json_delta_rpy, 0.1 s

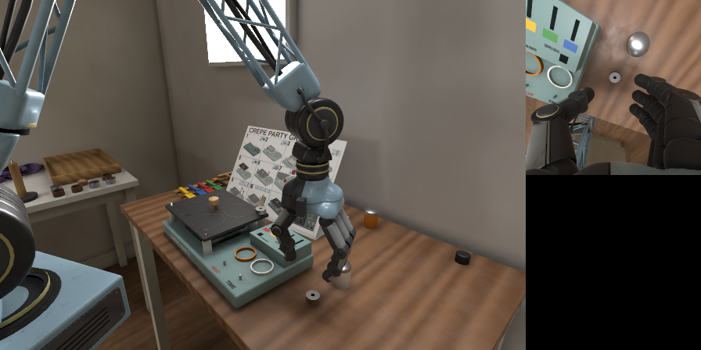R 415 -360 113, -1 -1 -100, -10 -100 2, 66, tips 0 -46 176, 30 43 178, 0 44 178, -30 43 178. Base. Camera -105 -478 484, 87 36 -34, 38 -93 -3

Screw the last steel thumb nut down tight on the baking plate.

{"arm": {"position": {"x": -0.7, "y": -0.4, "z": -13.4}, "rotation": {"roll": -0.2, "pitch": -0.1, "yaw": 0.6}}}
